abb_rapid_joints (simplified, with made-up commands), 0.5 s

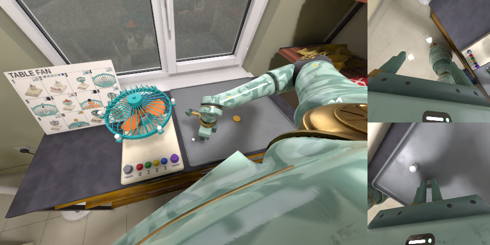R joints 77 67 -105 130 -143 83 5, 324 -279 31, 0 1 -100, 64 -76 0, 13. L joints 31 126 -8 121 162 -106 70, 305 417 386, 0 -1 -100, 28 -96 0, 110. Torso joints 312. Base. Head -34 55. Camera 137 -40 557, 48 -32 -82, -55 -83 0
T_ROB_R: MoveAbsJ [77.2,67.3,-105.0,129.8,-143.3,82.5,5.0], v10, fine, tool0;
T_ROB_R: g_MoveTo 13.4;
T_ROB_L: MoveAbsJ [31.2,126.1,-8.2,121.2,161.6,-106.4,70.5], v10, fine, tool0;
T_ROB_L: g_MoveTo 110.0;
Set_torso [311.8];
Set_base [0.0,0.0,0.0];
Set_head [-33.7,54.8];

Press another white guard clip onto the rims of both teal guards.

T_ROB_R: MoveAbsJ [92.5,67.8,-99.5,135.7,-132.0,97.6,4.3], v300, fine, tool0;
T_ROB_R: g_MoveTo 0.4;
T_ROB_L: MoveAbsJ [31.3,126.2,-8.2,121.0,161.9,-106.5,70.4], v10, fine, tool0;
Set_torso [310.5];
Set_base [-0.1,0.0,0.0];
